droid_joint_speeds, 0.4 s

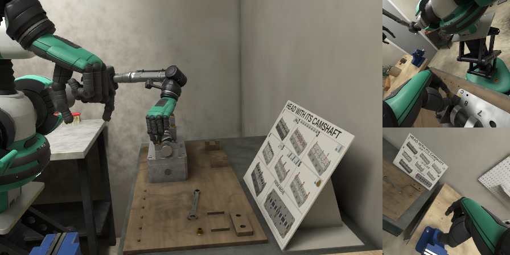R joints 110 87 -45 120 -81 107 -147, 348 -346 1215, 0 0 -100, 100 1 0, 30, tips 15 16 125, 15 78 126, 6 44 74, -10 40 66, -22 39 59. L joints 113 56 -99 96 138 -88 -84, 436 177 1009, -2 -5 -100, 54 84 -5, 1, tips 16 -36 125, 16 -59 125, 7 -45 62, -10 -42 56, -22 -42 51. Torso joints 221. Base. Camera 492 -945 1341, 5 97 -26, 100 -6 -5

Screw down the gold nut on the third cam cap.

[0.00, 0.00, 0.00, 0.00, 0.00, 0.00, 0.00, 0.68, 0.000, 0.000, 0.000, 0.000, 0.000, 0.000, 0.000, 0.000, 0.000, 0.000, 0.000, 0.000, 0.000, 0.000, 0.000, -0.01, -0.04, 0.01, -0.03, -0.01, -0.06, -0.04, 1.00, 0.000, 0.000, 0.000, 0.000, 0.000, 0.000, 0.000, 0.000, 0.000, 0.000, 0.000, 0.000, 0.000, 0.000, 0.000, 0.000, 0.000, 0.000, 0.000]
